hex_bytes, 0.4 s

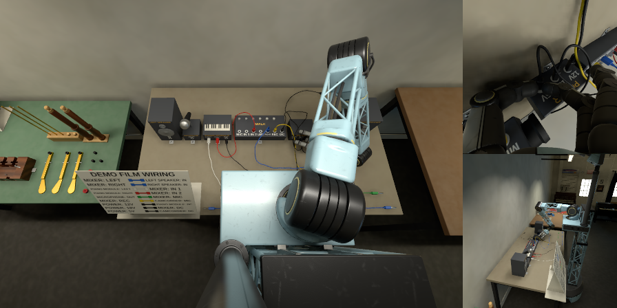R 439 1074 493, -52 66 55, -78 -62 1, 4, tips 0 -15 158, 30 95 176, 0 13 160, -30 95 176. Base. Head 0 69. Camera 1106, 0 93 36, 100 0 0

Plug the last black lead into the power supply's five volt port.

7D680182F800800800FFF8008277DA8008008008007C07C0800800800800800800800800
